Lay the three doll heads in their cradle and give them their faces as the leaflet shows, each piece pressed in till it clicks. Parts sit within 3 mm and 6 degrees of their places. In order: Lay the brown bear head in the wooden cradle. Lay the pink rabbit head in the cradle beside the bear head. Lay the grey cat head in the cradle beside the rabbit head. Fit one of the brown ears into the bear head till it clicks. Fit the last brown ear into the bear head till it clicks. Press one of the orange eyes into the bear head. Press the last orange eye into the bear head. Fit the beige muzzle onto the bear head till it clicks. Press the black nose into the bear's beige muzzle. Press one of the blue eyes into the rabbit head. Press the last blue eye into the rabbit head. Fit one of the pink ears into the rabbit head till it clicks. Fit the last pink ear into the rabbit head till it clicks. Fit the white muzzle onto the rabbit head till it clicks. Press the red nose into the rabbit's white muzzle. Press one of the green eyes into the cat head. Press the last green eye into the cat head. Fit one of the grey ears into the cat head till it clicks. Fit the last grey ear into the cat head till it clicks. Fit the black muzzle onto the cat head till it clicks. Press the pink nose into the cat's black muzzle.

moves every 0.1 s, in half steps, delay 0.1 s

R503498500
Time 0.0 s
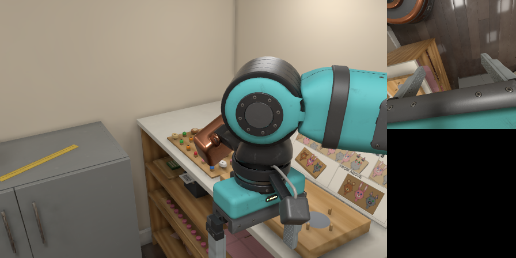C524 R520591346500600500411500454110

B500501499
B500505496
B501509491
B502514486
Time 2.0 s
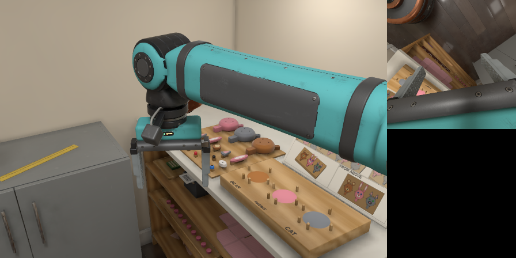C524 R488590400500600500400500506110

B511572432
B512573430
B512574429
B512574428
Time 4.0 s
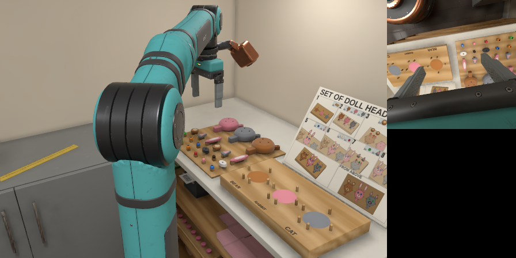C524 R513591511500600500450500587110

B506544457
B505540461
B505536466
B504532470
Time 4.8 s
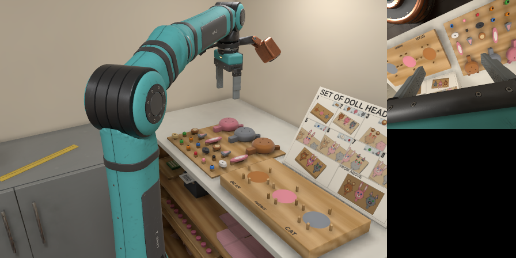C524 R529590526500600500467500595110

B501509491
B500504496
hold
hold
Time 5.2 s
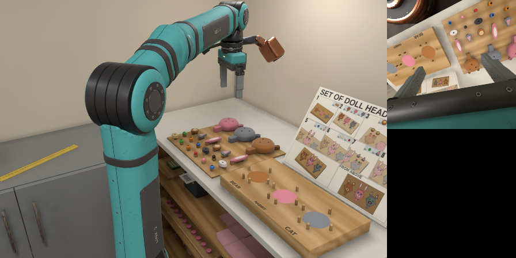C524 R530590527500600500469500595110

hold
R505510504500498500493
R509526511
R520554525500496500493
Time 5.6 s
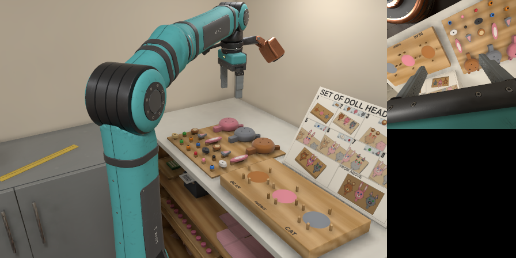C524 R531592528500600500468500595103

R530576536500494500500
R536596544500490500493
R540604548501490498500
R539606550501490498493
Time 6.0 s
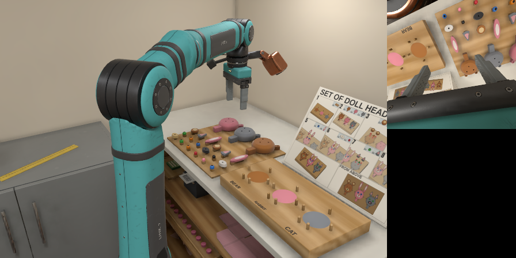C524 R537609536500600499463500593089

R541606551501490498500
R541608551500490500493
R542608549500490500500
R540604548501490498493
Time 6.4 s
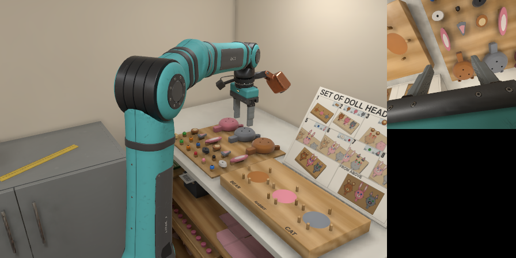C524 R545629545500600499457501591075

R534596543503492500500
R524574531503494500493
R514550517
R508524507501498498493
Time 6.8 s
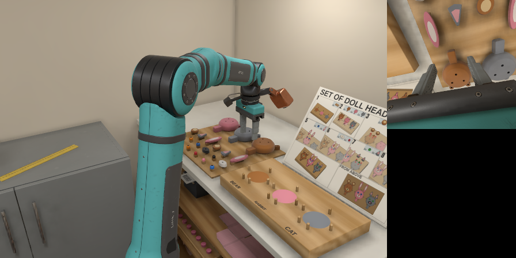C524 R550644552500600500454500589061

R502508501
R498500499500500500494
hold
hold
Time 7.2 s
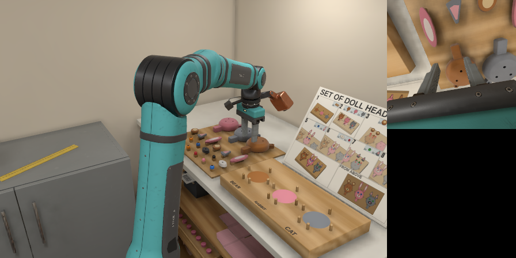C524 R551645552500600500453500589048

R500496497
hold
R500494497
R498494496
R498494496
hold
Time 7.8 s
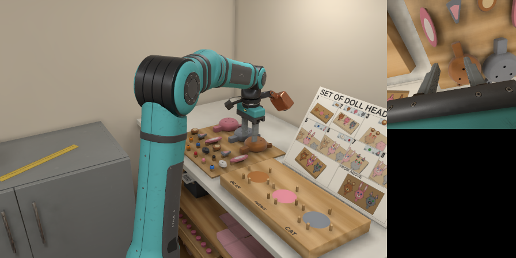C524 R551645552500600500454500589048

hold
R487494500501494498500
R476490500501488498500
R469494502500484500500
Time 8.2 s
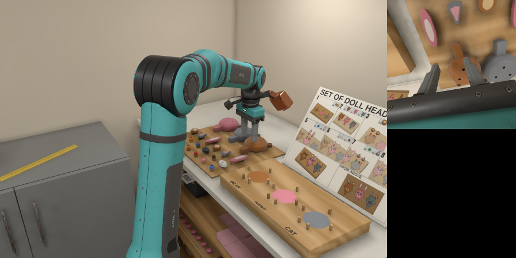C524 R549644552500600500451500587048

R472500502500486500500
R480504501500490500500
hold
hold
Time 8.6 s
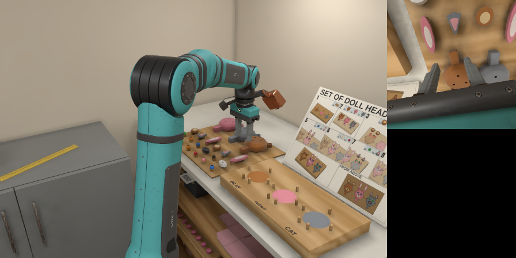C524 R545645553500600500445500583048

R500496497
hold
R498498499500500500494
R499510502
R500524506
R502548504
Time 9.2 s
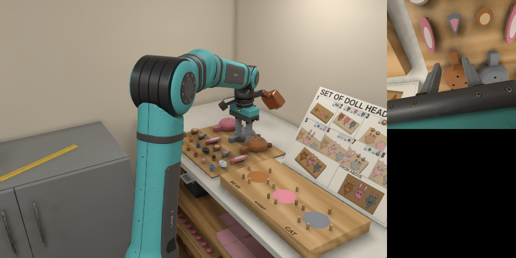C524 R545646553500600500445500583042

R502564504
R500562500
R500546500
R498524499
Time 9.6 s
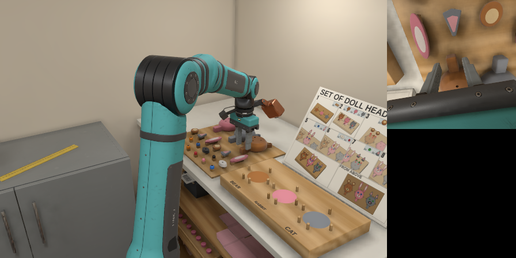C524 R546657554500600500445500583042

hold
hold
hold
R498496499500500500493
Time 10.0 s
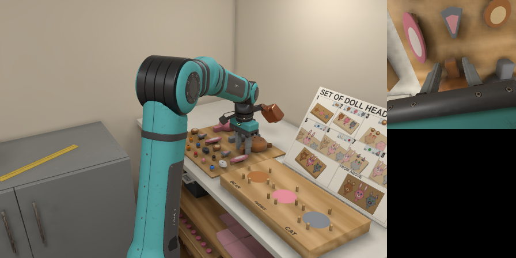C524 R545659554500600500445500583042

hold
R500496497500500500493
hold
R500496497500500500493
